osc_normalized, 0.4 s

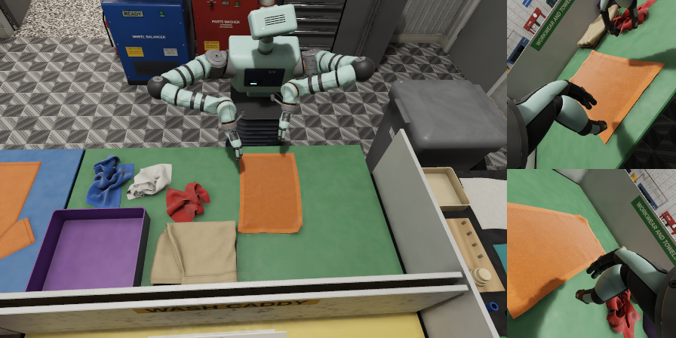R 503 -140 917, 2 0 -100, 95 31 2, 34, tips 13 16 105, 18 63 105, 3 63 105. L 409 64 926, 0 0 -100, -98 20 0, 34, tips 13 -16 105, 17 -62 106, 4 -63 105. Base. Camera 1321 -165 1953, -58 7 -81, 6 100 5

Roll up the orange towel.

[-0.241, 0.197, -0.156, 0.013, -0.080, -0.205, 0.16, 0.000, 0.000, 0.000, 0.000, 0.000, 0.000, 0.000, 0.000, 0.000, 0.073, 0.119, -0.151, -0.005, -0.078, 0.147, 0.18, 0.000, 0.000, 0.000, 0.000, 0.000, 0.000, 0.000, 0.000, 0.000, 0.000, 0.000, 0.000]
